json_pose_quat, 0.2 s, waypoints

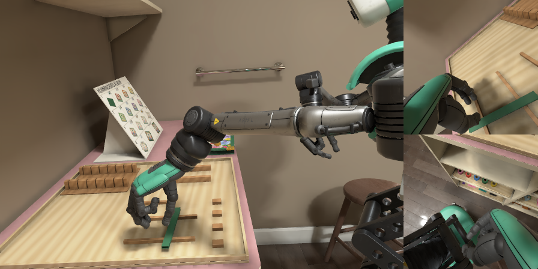R 257 -15 62, -74 4 -67, 61 46 -64, 4, tips 16 33 124, 16 60 125, 6 44 75, -10 40 66, -22 39 59. L 478 499 54, 4 1 -100, -86 -51 -4, 23, tips 15 -28 125, 24 -66 126, 6 -66 126, -10 -40 66, -22 -40 59. Base. Camera 56 952 385, 53 -81 -26, -84 -53 -7
{"right": {"position": [0.257, -0.015, 0.062], "rotation": [0.355, -0.481, -0.778, 0.195], "gripper": 0.004, "thumb": [0.016, 0.033, 0.124], "index": [0.016, 0.060, 0.125], "middle": [0.006, 0.044, 0.075], "ring": [-0.010, 0.040, 0.066], "little": [-0.022, 0.039, 0.059]}, "left": {"position": [0.478, 0.499, 0.054], "rotation": [0.015, -0.868, 0.497, -0.013], "gripper": 0.023, "thumb": [0.015, -0.028, 0.125], "index": [0.024, -0.066, 0.126], "middle": [0.006, -0.066, 0.126], "ring": [-0.010, -0.040, 0.066], "little": [-0.022, -0.040, 0.059]}, "base": [0.000, 0.000, 0.000]}

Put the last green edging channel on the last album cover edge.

{"right": {"thumb": [0.015, 0.033, 0.124], "index": [0.015, 0.061, 0.125], "little": [-0.021, 0.039, 0.059]}, "left": {"position": [0.476, 0.486, 0.048], "rotation": [0.014, -0.861, 0.508, -0.013], "gripper": 0.022, "little": [-0.021, -0.040, 0.059]}}
